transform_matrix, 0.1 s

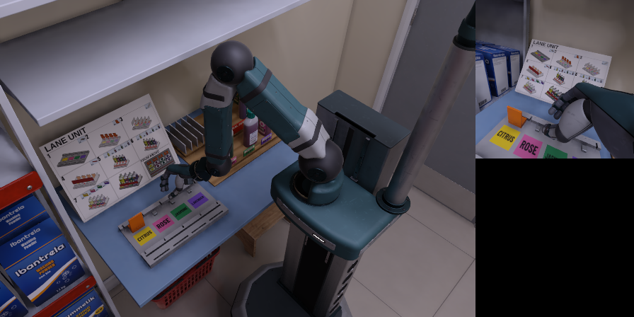R 318 -377 1006, 51 -9 -86, -3 -100 9, 21, tips 15 29 124, 21 64 125, 4 65 125. Base. Camera 691 382 2022, -46 -51 -72, -75 66 1
matrix: 0.860 -0.028 0.509 0.318 0.021 -0.996 -0.090 -0.377 0.509 0.088 -0.856 1.006; gripper: 0.021; thumb: 0.015 0.029 0.124; index: 0.021 0.064 0.125; middle: 0.004 0.065 0.125
base: 0.000 0.000 0.000

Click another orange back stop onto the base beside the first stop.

matrix: 0.860 -0.028 0.510 0.318 0.021 -0.996 -0.090 -0.377 0.510 0.088 -0.856 1.006; gripper: 0.022; thumb: 0.015 0.028 0.124; middle: 0.003 0.065 0.125
base: -0.049 0.000 0.001
